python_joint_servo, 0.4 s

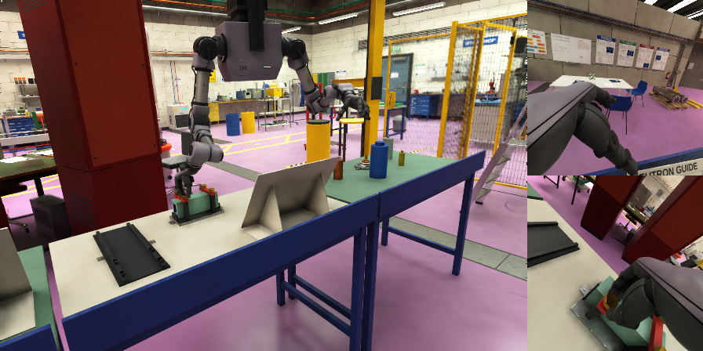R joints -8 10 86 -9 -110 149, 237 -417 128, 0 -1 -100, -87 -49 0, 19, tips 11 28 124, 22 64 126, 5 60 125, -12 43 56, -28 40 51. L joints -18 30 132 29 -41 52, 459 262 427, 40 -63 -66, -92 -32 -24, 96, tips 15 12 123, 26 -105 124, 5 -106 125, -16 -106 122, -40 -102 103. Torso joints 764. Base. Camera 1544 -568 569, -89 35 -28, 38 92 -4
right.servo_j([-0.144, 0.175, 1.503, -0.155, -1.919, 2.600])
right.gripper.move(0.019)
right.move_thumb(0.011, 0.028, 0.124)
right.move_index(0.022, 0.064, 0.126)
right.move_middle(0.005, 0.060, 0.125)
right.move_ring(-0.012, 0.043, 0.056)
right.move_little(-0.028, 0.040, 0.051)
left.servo_j([-0.315, 0.526, 2.306, 0.500, -0.723, 0.903])
left.gripper.move(0.096)
left.move_thumb(0.015, 0.012, 0.123)
left.move_index(0.026, -0.105, 0.124)
left.move_middle(0.005, -0.106, 0.125)
left.move_ring(-0.016, -0.106, 0.122)
left.move_little(-0.040, -0.102, 0.103)
torso.move(0.764)
base.move(0.000, 0.000, 0.000)

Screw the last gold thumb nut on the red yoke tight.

right.servo_j([-0.207, 0.134, 1.542, -0.337, -1.788, 2.331])
right.gripper.move(0.024)
right.move_thumb(0.012, 0.025, 0.123)
right.move_index(0.022, 0.068, 0.125)
right.move_middle(0.005, 0.063, 0.125)
right.move_ring(-0.012, 0.043, 0.055)
